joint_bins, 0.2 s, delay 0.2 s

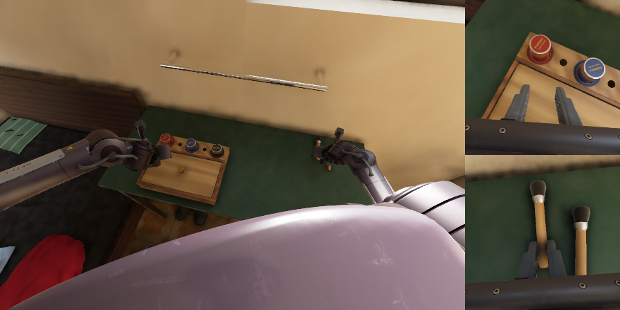R joints -23 33 20 93 -31 -44 60, 416 -515 18, 44 -25 -87, -49 -87 0, 13. L joints 70 48 -95 107 -44 -42 123, 539 141 140, 56 -8 -82, -15 -99 0, 36. Torso joints 809. Base. Camera 119 -20 724, 49 -14 -86, -27 -96 0

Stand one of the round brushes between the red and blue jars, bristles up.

127 126 144 143 104 117 140 0 131 120 137 123 120 149 125 83 128 128 128 128
